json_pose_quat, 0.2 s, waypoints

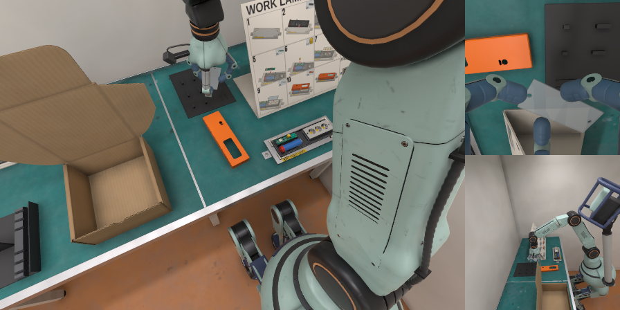R 485 52 117, 2 -1 -100, 86 -52 2, 37, tips 0 -25 132, 24 13 133, -24 13 133. Base. Head -25 63. Camera 63 184 547, 41 -19 -89, -42 -91 0
{"arm": {"position": [0.485, 0.052, 0.117], "rotation": [0.008, 0.870, 0.492, 0.008], "gripper": 0.037, "thumb": [0.000, -0.025, 0.132], "index": [0.024, 0.013, 0.133], "middle": [-0.024, 0.013, 0.133]}, "base": [0.000, 0.000, 0.000], "head": [-0.432, 1.100]}

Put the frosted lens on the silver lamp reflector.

{"arm": {"position": [0.424, 0.037, 0.124], "rotation": [0.007, 0.914, 0.405, 0.003], "gripper": 0.034, "thumb": [0.000, -0.024, 0.133], "index": [0.021, 0.012, 0.132], "middle": [-0.021, 0.012, 0.132]}}
